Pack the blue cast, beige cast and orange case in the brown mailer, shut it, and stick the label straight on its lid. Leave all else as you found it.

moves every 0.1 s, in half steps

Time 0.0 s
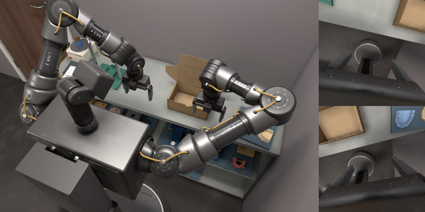C553 R542739413500600500592500461110e581662369 L465730437500600500592500461110e412621442

R500500500500500500472
R516506499e503496489
R540514498500504500500e506492475
R565522496500506500500e510490461
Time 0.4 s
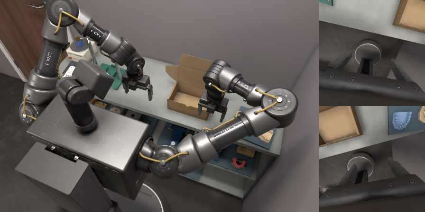C553 R547741413500600500591500459082e582661366 L465730437500600500592500461110e412621442

R585530497500506500500e510488455
R596532497500506500500e508492459
R596532497501508499500e512508464
R595532499501508499500e515522469
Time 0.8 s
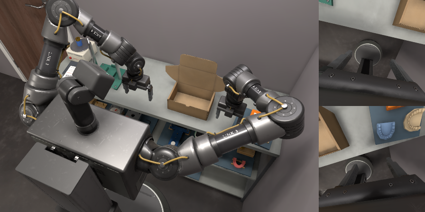C553 R568748412500600500589500454082e584660357 L465730437500600500592500461110e412621442

R595534496500508500500e513528479
R596534497500508500500e513534485
R596534497500508497500
R595534496500506497500
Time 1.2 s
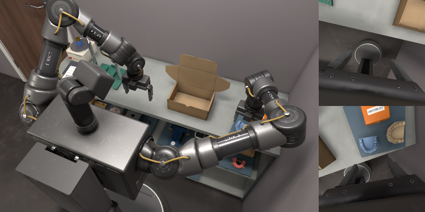C553 R589756411500600500586500449082e587667354 L465730437500600500592500461110e412621442

R593532497501506499500
R595532499501508499500
R595534499500508497500
R582530500500506497500
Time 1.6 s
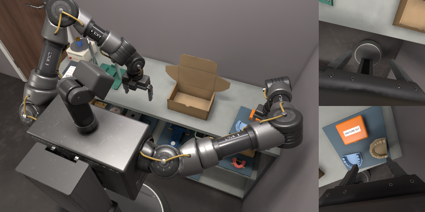C553 R610763410500600500584500445082e588673356 L465730437500600500592500461110e412621442

R559522499500504500500
R535512500
R516504502501502499500
hold
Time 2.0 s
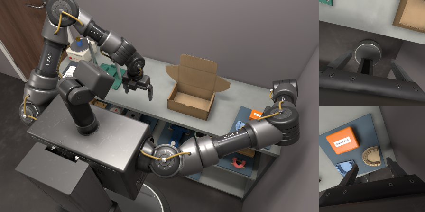C553 R617765410500600500582500443082e588676360 L465730437500600500592500461110e412621442

hold
hold
hold
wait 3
R497518503500502500500
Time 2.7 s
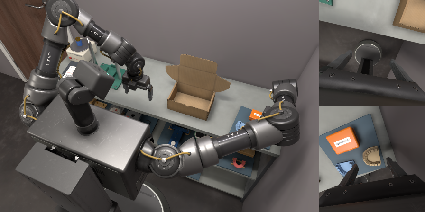C553 R616766411500600500582500443082e588676360 L465730437500600500592500461110e412621442

R496538504500504500500
R497550503e504540507
R499550501500502500500e504542504
R499540499
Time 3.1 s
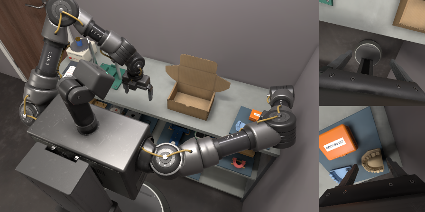C553 R616776411500600500581500441082e588683361 L465730437500600500592500461110e412621442

R500524500
R500510500
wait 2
R500500500500500500468
hold
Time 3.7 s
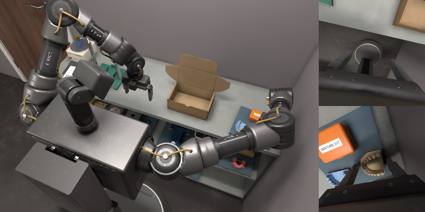C553 R616778411500600500581500441082e588685362 L465730437500600500592500461110e412621442

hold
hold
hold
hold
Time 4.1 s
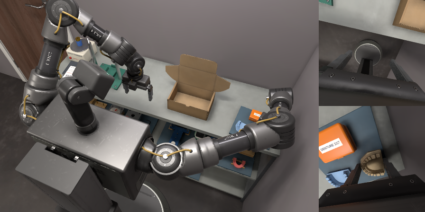C553 R616779411500600500581500441063e588685362 L465730437500600500592500461110e412621442

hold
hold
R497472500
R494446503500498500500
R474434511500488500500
